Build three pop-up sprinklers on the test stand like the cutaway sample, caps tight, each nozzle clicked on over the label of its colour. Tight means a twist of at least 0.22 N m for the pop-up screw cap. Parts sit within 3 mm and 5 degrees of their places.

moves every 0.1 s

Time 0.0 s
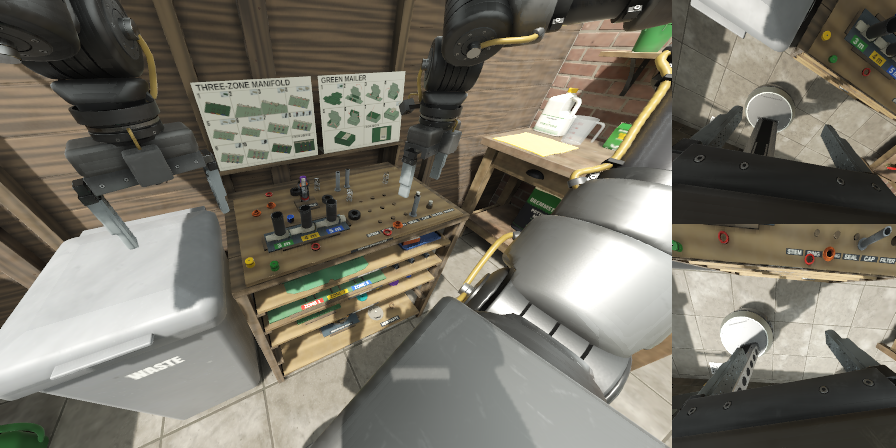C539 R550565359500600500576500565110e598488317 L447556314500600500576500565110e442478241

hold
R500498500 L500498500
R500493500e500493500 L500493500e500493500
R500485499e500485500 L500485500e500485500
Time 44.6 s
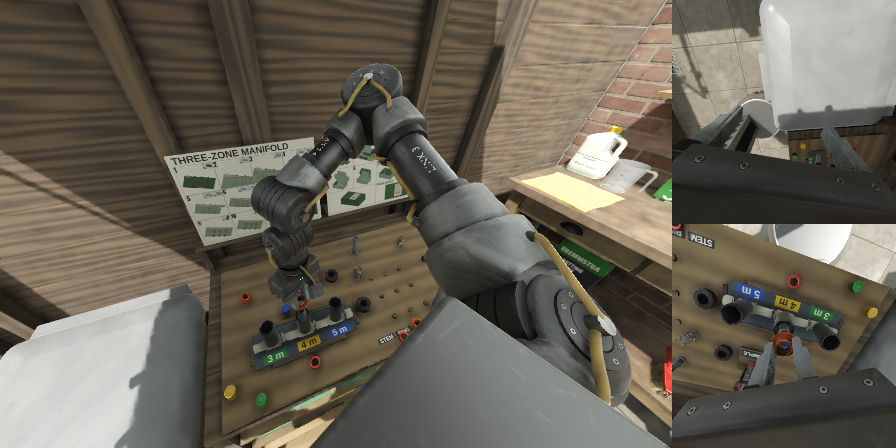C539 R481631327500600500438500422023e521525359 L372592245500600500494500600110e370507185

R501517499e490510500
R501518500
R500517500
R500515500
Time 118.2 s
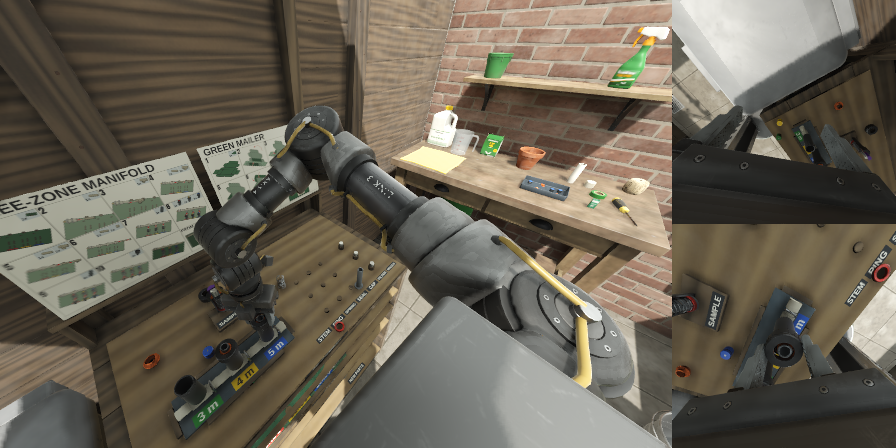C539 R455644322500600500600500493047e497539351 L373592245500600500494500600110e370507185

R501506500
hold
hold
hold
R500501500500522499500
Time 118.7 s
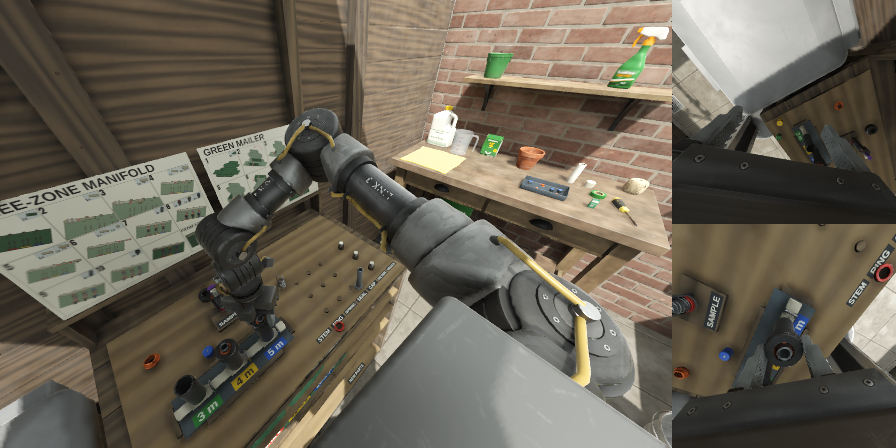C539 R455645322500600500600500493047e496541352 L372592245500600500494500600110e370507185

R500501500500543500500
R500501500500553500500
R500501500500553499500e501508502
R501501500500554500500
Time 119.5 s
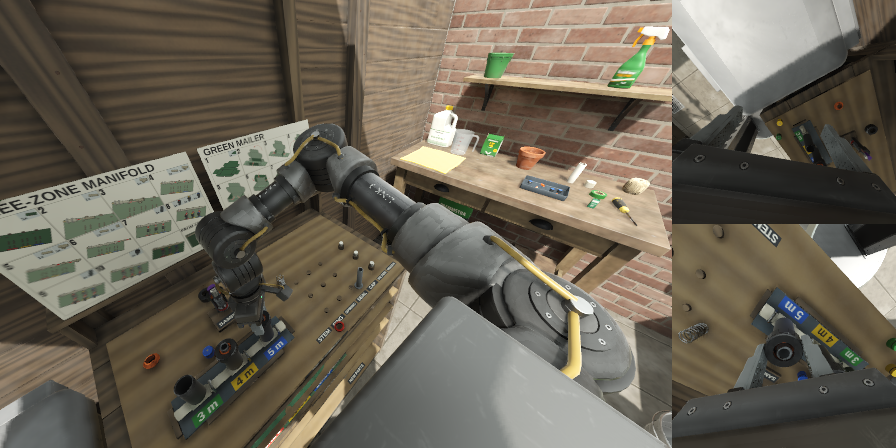C539 R455644322500600500503500400047e499547354 L372592245500600500494500600110e370507185

R501502499500554500500
R501502499500553500500
R501502499500554500500
R500502499500554500500e499501500
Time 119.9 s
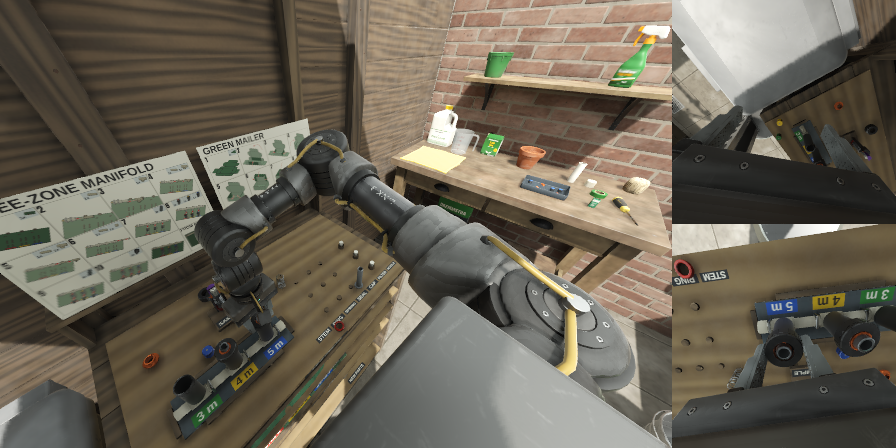C539 R455644322500600500431500427047e499551355 L372591245500600500494500600110e370506185

R500502499500554500500e498495499
R500502499500553500500
R500502499500554500500
R500502499500554500500e499498500
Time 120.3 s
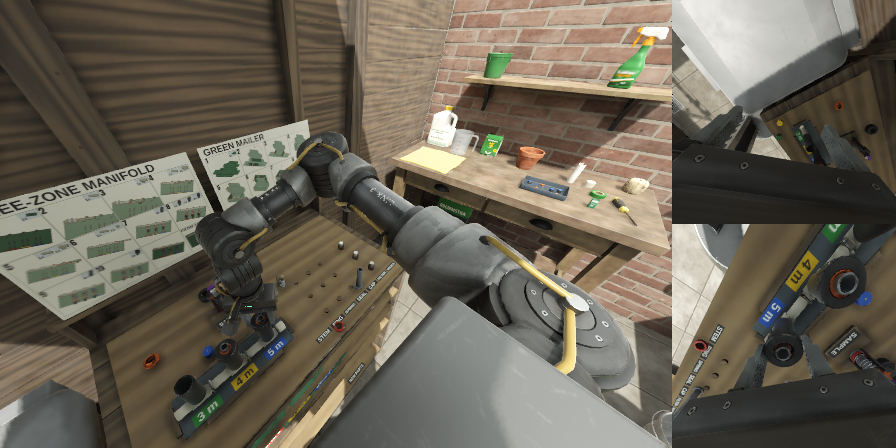C539 R455645322500600500400500498047e499552355 L372592245500600500494500600110e370507185

R500502499500553500500e498494499
R500502499500554500500
R500502499500553500500e501505501
R500502499500554500500e498498498
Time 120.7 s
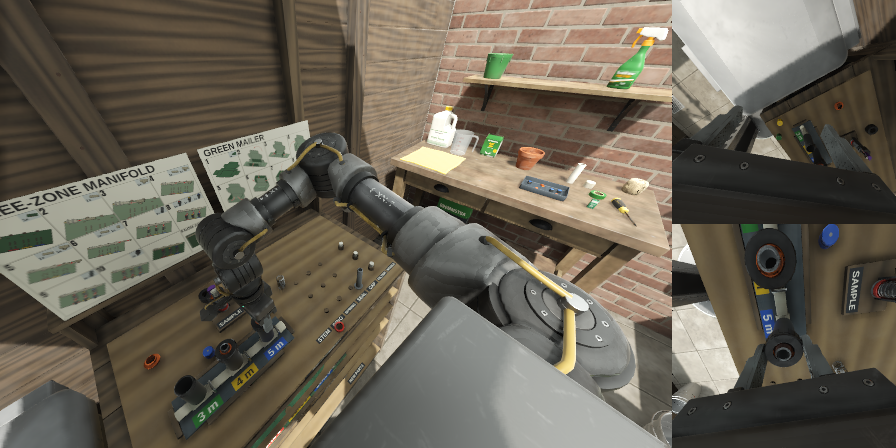C539 R455645322500600500428500569047e499551355 L372592245500600500494500600110e370507185

R500502499500553500500
R500502499500553500500e501504502
R500502499500553500500e501504502
R500502499500553500500e498496498
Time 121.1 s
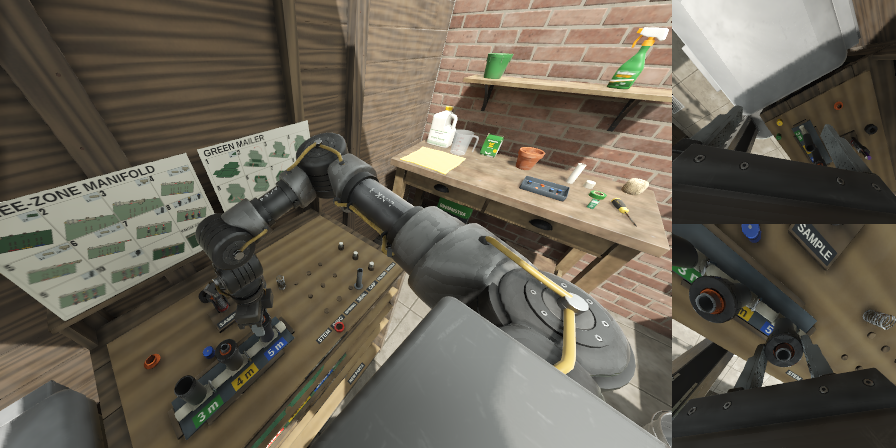C539 R455646322500600500497500600047e499552355 L372593246500600500494500600110e370507185

R500502500500550500500
R500502500500532500500
hold
hold
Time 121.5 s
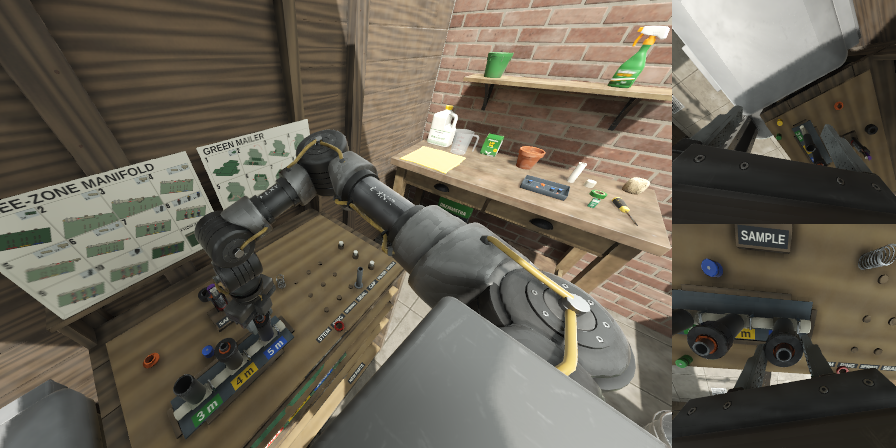C539 R455644322500600500544500590047e499550355 L372591245500600500494500600110e370507185

hold
R500502500500500500510
hold
hold
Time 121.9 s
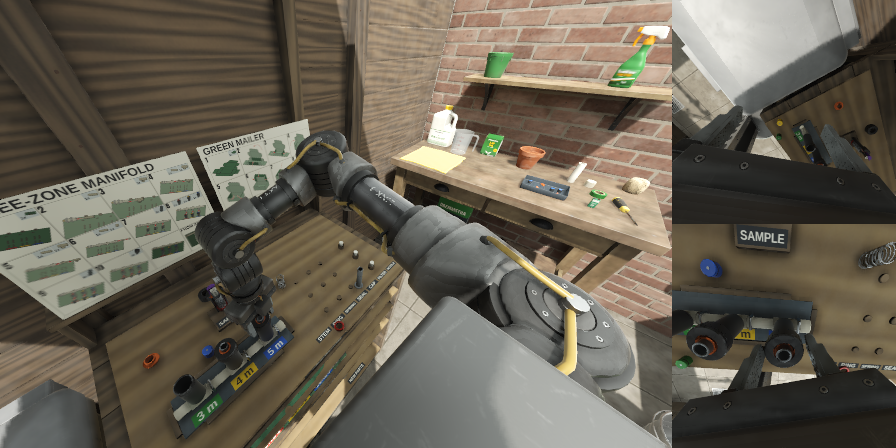C539 R455645322500600500544500590057e499551355 L372591245500600500494500600110e370507185

hold
R500499500500496500500
R500499500500478500500
R500499500500459500500e497491497
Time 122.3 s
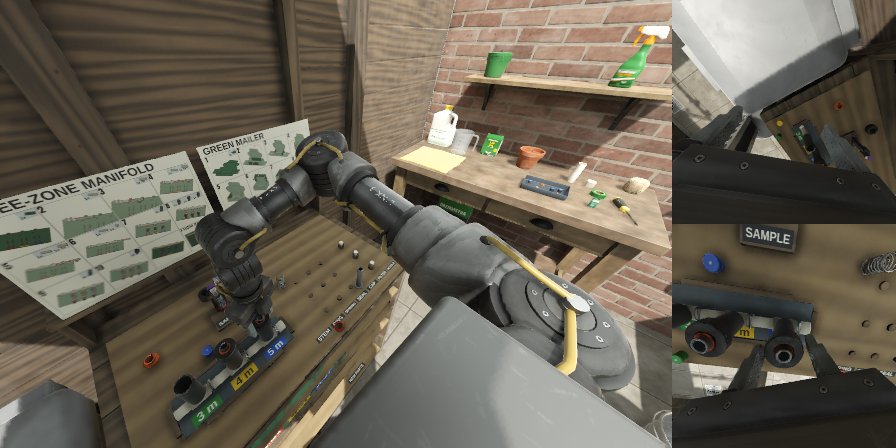C539 R455645322500600500532500595057e499550355 L372591245500600500494500600110e370507185

R500500500500450500500
R500500500500447500500
R500500500500448500500
R500499500500447501500e498488497
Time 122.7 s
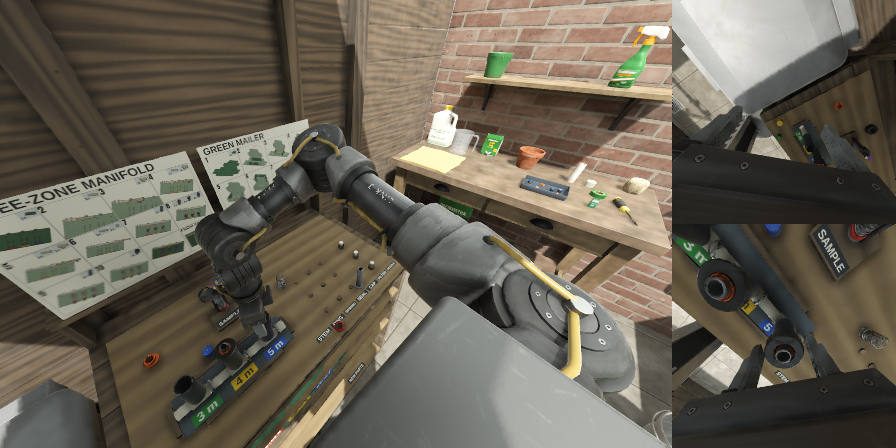C539 R455645322500600500458500591057e498547354 L372592245500600500494500600110e370507185

R500499500500447501500
R501500500500448500500
R500500500500447500500
R500500500500447500500
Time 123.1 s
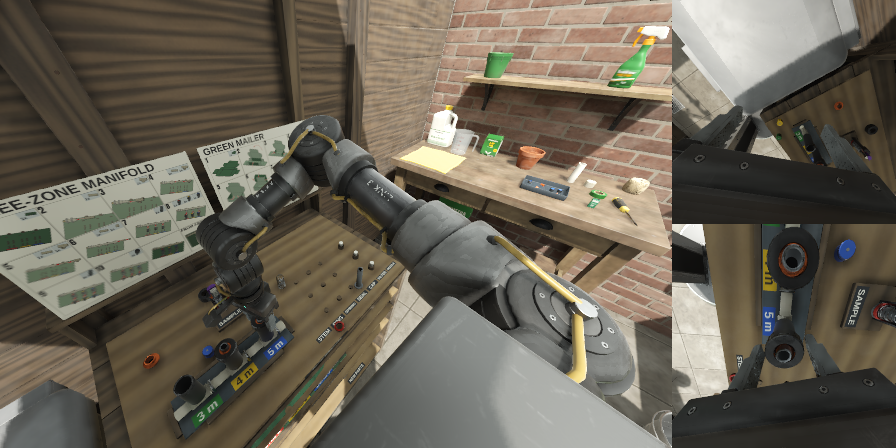C539 R455645322500600500406500535057e497543353 L372592245500600500494500600110e370507185

R500500500500448500500e497489496
R501500500500447500500
R500499500500448500500
R500499500500448500500
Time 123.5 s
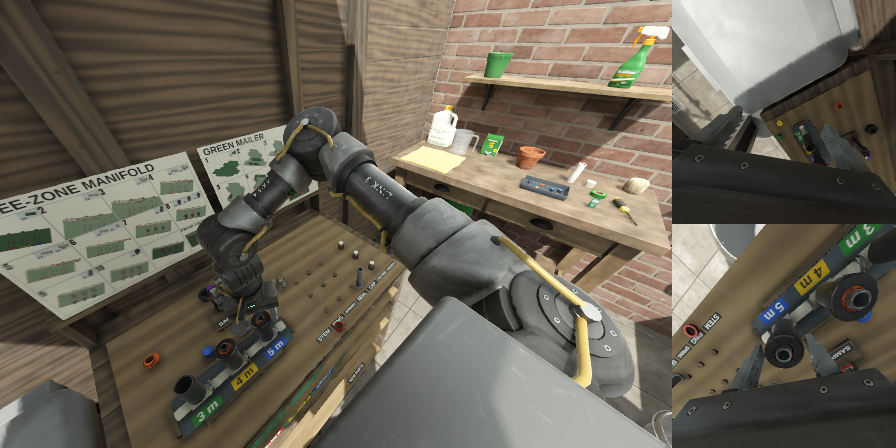C539 R455645322500600500409500459057e496540351 L372592245500600500494500600110e370507185

R500499501500448500500e496490495
R500500500500447500500
R500500500500447500500
R500500500500447500500
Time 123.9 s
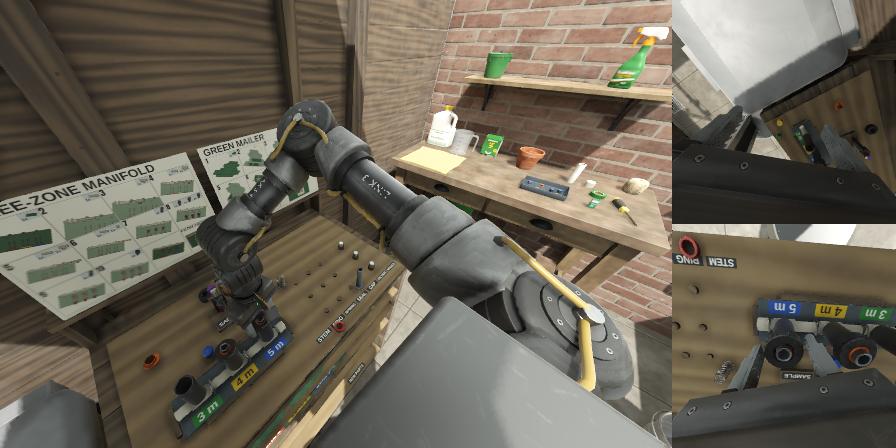C539 R455645322500600500464500407057e494536349 L372592245500600500494500600110e370507185

R500499500500448501500e501499500
R501500500500448500500
R501500500500448500500
R500500500500448500500e501503502
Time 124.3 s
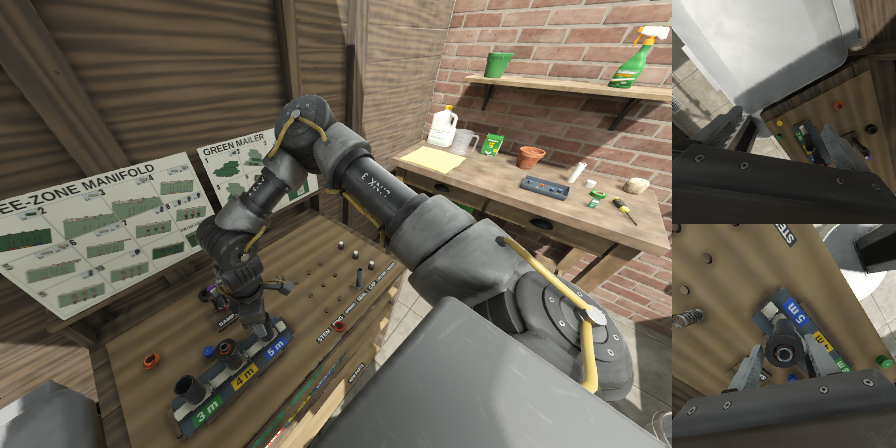C539 R455645322500600500539500408057e493535348 L372592245500600500494500600110e370507185

R500500500500448500500
R501500501500448500500
R500499500500447500500e501501501
R501500500500451500500
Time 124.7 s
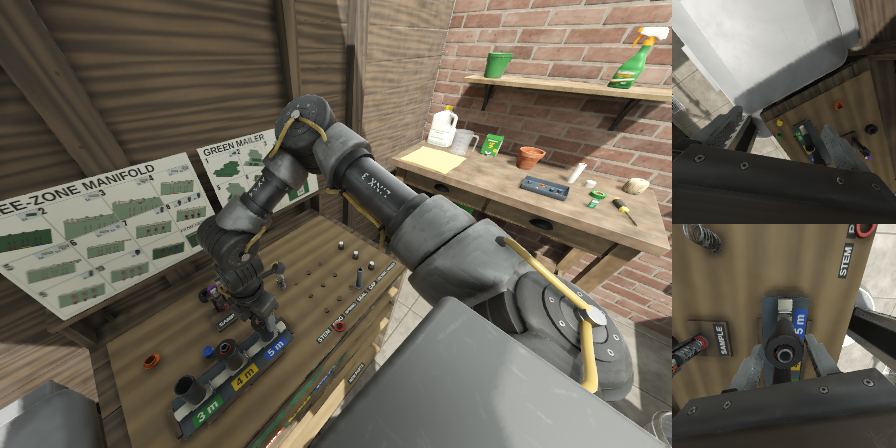C539 R455645322500600500592500462057e494536349 L372592245500600500494500600110e370507185

R501500500500469500500
hold
R500500500
hold
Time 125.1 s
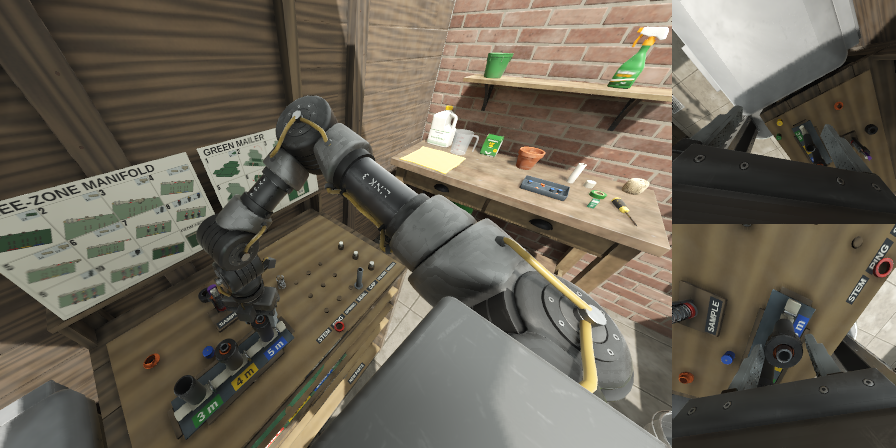C539 R455645322500600500599500488057e494535349 L372592245500600500494500600110e370507185

R500500500500500499486
hold
R500500500500500500500
hold
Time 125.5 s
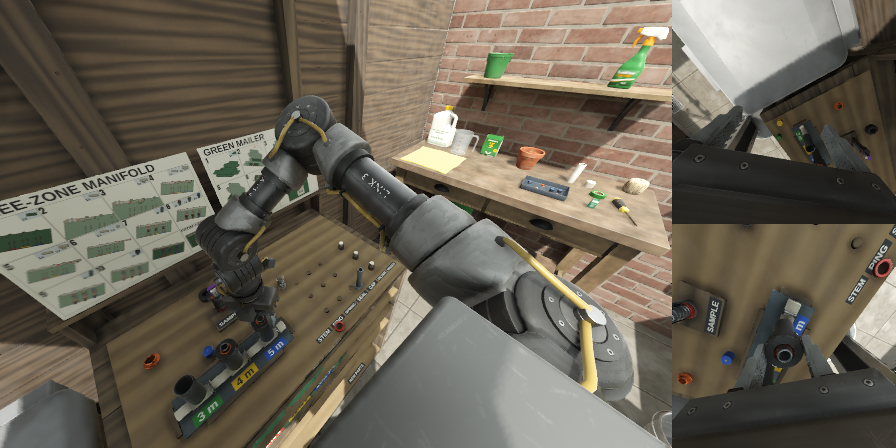C539 R455645322501600500599499488047e494535349 L372592245500600500494500600110e370507185

R500500500500504500500
R500500500500522500494
R500500500500542501500
R500500500500552501500
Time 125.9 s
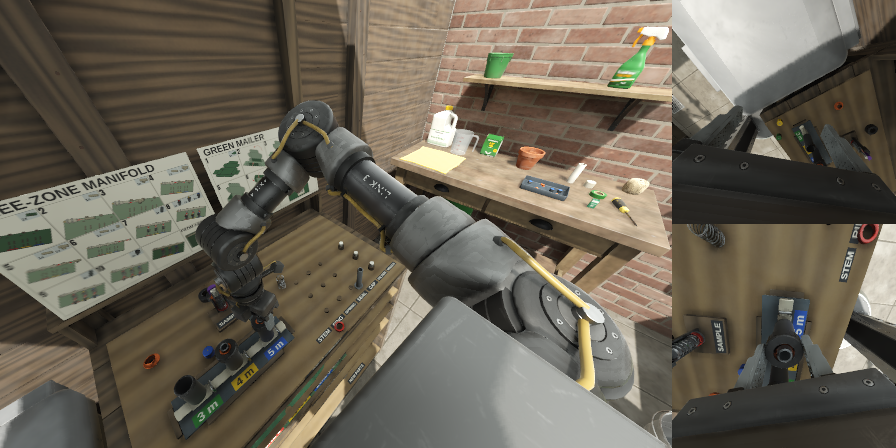C539 R455645322501600500586499449047e495537350 L372592245500600500494500600110e370507185

R500500500500554500500e504508505
R500500500500554500500
R500500500500554501500
R500500500500554501500
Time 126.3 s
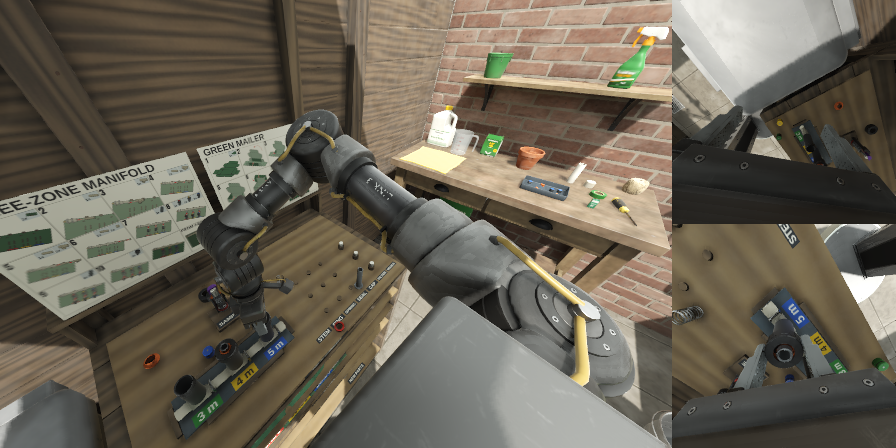C539 R455645322500600499523499403047e497541352 L372592245500600500494500600110e370507185

R500500500500555500500e503507503
R500501501500554500500
R500501501501554500500
R500501501501553500500
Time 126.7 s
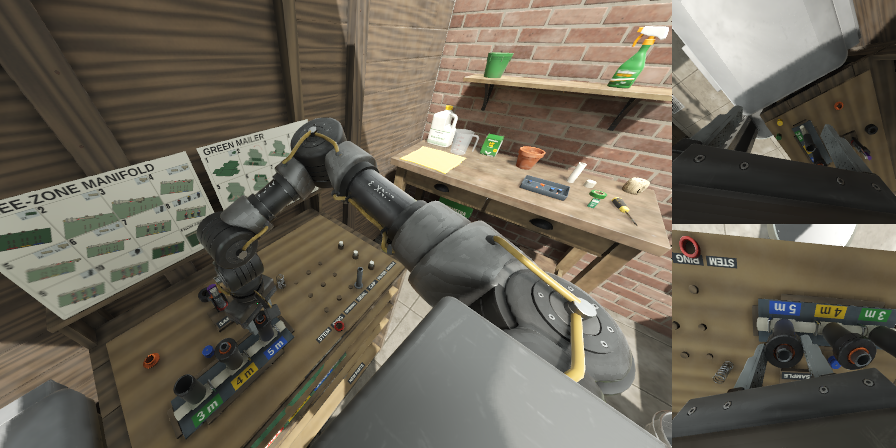C539 R455645322500600499447499415047e498545354 L372591245500600500494500600110e370507185

R500501501500554500500
R500501501500554500500e501507502
R500501501501555500500
R500501501500554500500
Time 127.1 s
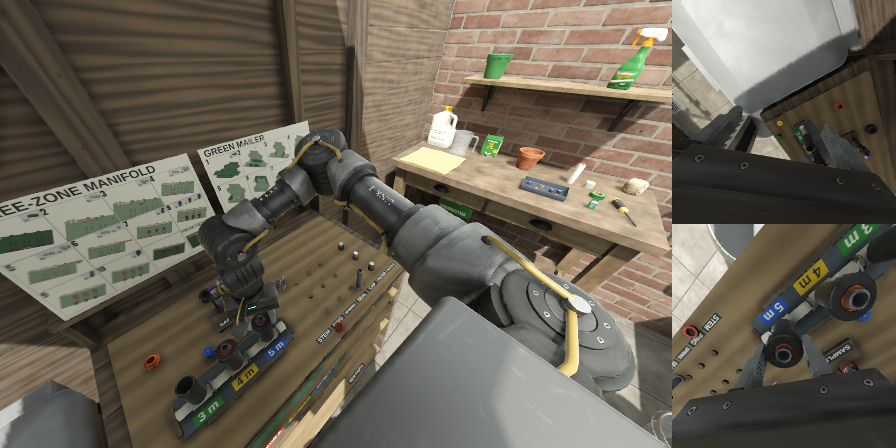C539 R455646322499600500402499479047e499549355 L372593246500600500494500600110e370507186

R500501501500555500500
R500501501500554499500e500507500
R501501501500554500500e501503501
R501501501500553500500e499496499
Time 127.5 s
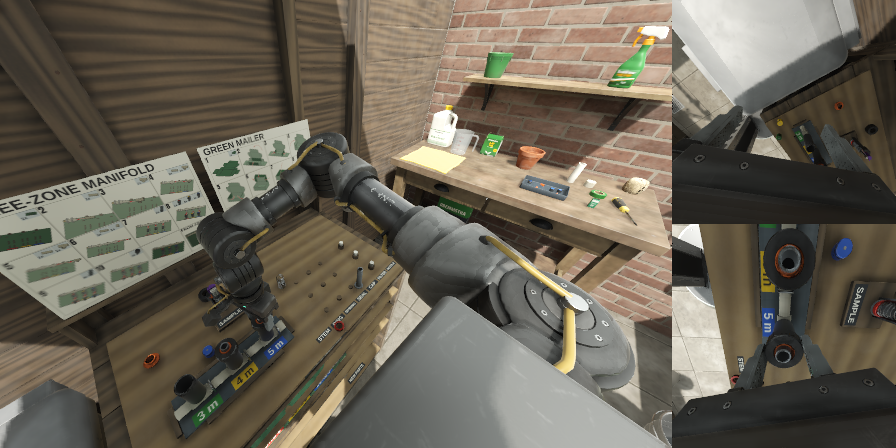C539 R455646322499600500417499555047e499552356 L372592246500600500494500600110e370507185

R501501501500555499500
R501501501500554500500e501503501
R501501501500551500500e499496499
R501501501500532500500
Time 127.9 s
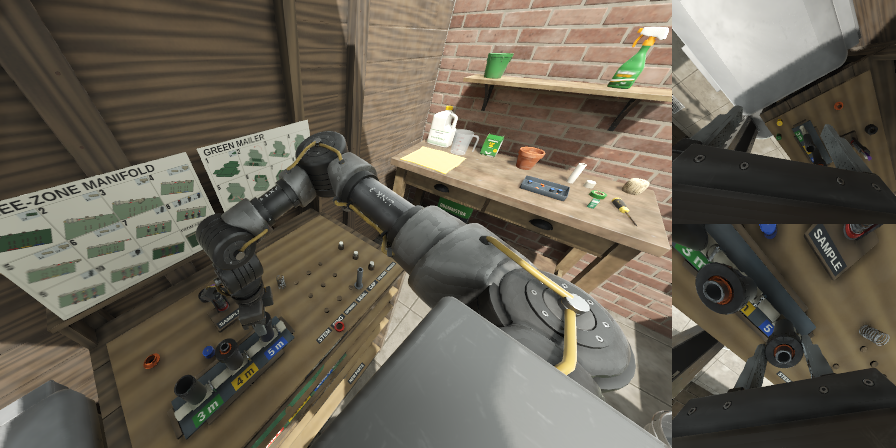C539 R455645322500600500477499597047e499551355 L372592245500600500494500600110e370507185

R501501501500512500500
hold
hold
R501501501500500500510
hold
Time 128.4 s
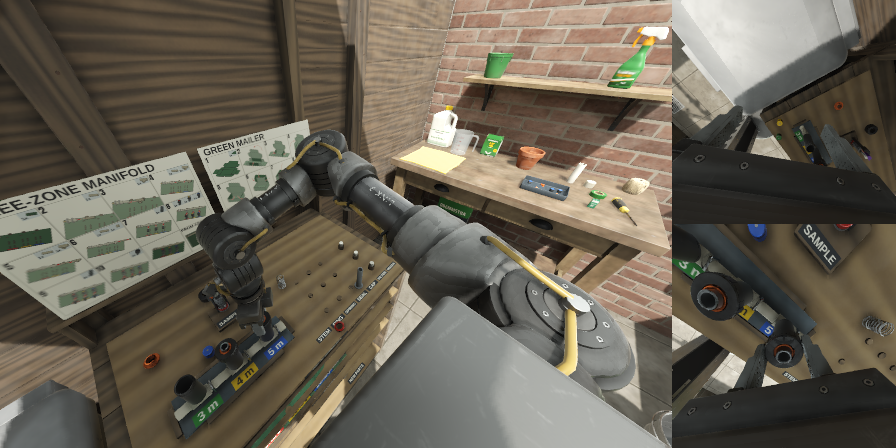C539 R455645322500600500481500598047e499550355 L372592245500600500494500600110e370507185

hold
R501500500
R500500499500487500500e498494498
R500499499500466500500
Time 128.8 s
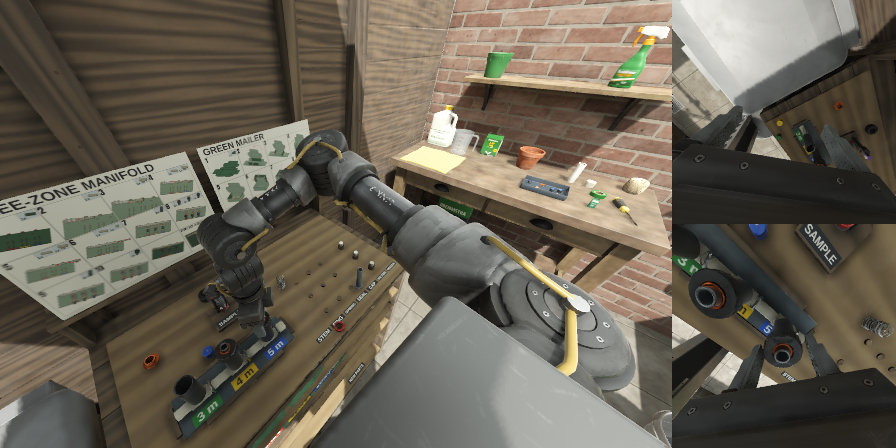C539 R455645322500600500474500597057e499549355 L372592245500600500494500600110e370507185

R500499499500451500500
R500500500500447500500
R500500500500446500500e496490496
R500500500500446500500
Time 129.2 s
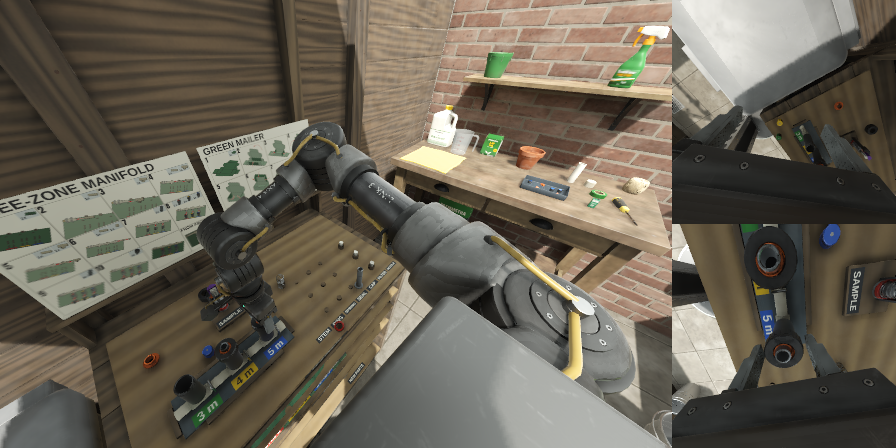C539 R455645322500600500415500553057e498546354 L372592245500600500494500600110e370507185

R500500500500446500500
R500500500500447500500e497490496
R500499500500447500500
R501500500500445500500
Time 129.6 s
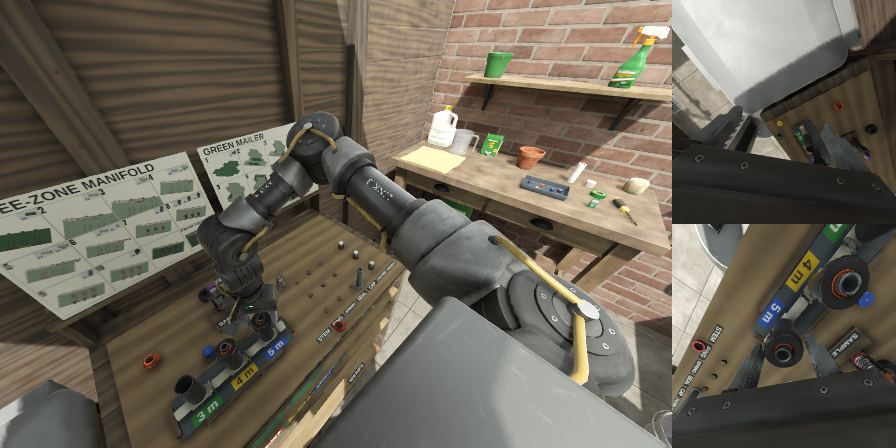C539 R455645322500600500403500477057e497542352 L372592245500600500494500600110e370507185

R500500500500445500500
R500500500500445500500e496489495
R500500500500447500500
R500499500500447500500
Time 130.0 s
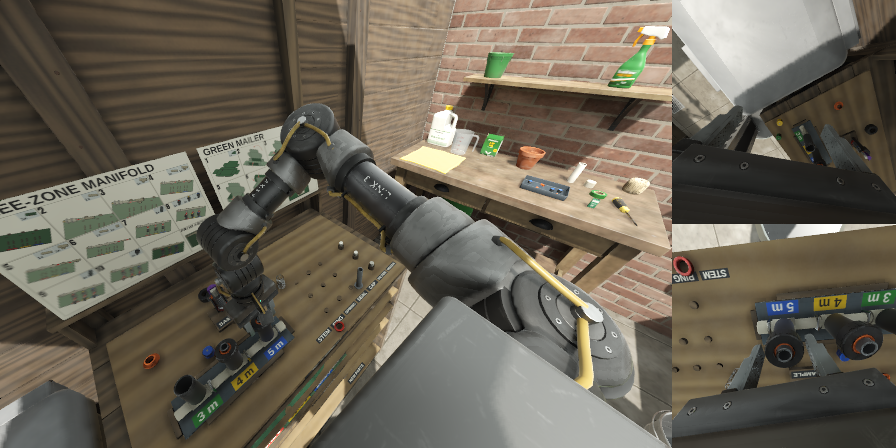C539 R455646322500600500449500414057e495538350 L372592245500600500494500600110e370507185

R501500500500445500500
R500500500500445500500
R500500500500446500500e500499500
R500499500499446500500
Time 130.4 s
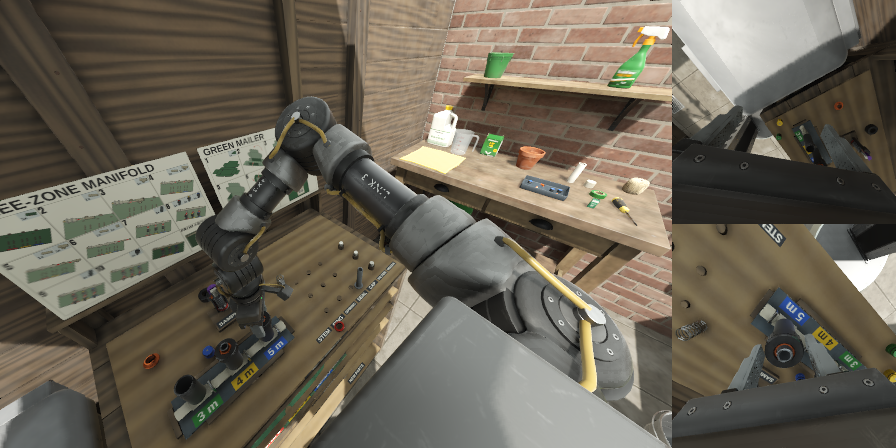C539 R455646322500600500527500404057e494536349 L372592245500600500494500600110e370507185

R501500500499446500500e501500501
R500500500500446500500e501503502
R500500500500447500500
R500500500500446500500
